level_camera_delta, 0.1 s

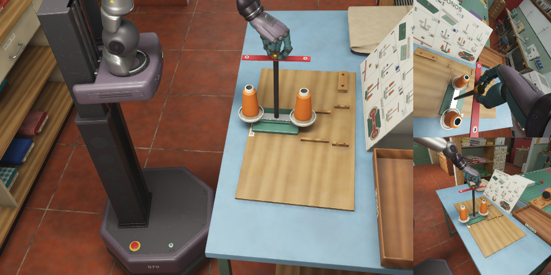R 102 887 1151, 0 100 1, 87 1 -49, 20, tips 15 29 124, 24 64 126, 6 65 125, -10 41 56, -22 41 51. Base. Camera 1186, -8 73 68, 99 11 0

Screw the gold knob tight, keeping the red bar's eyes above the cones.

R500500499499545500486t503514496i499492498m500494498r499501500l500500501 B500500500
